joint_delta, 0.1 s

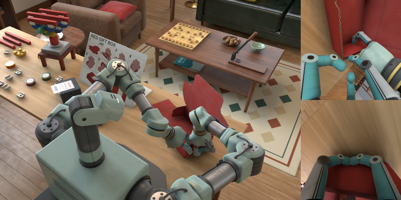R joints 83 21 -100 89 -133 95 98, 541 -92 751, 13 -7 -99, -56 82 -13, 4, tips 0 -7 131, 5 1 132, -15 8 133. L joints 95 13 -113 122 -162 80 108, 476 -53 831, 55 -31 -78, 84 18 52, 10, tips 0 0 147, 17 -9 109, -16 -9 109. Torso joints 271. Base. Camera -249 -412 1806, 59 46 -67, 61 -79 0

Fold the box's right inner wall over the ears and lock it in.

R499498501495502499497503t500515488i479489479m523487480 L474495489477494487498501t500498500i499499500m500500500 B500500500
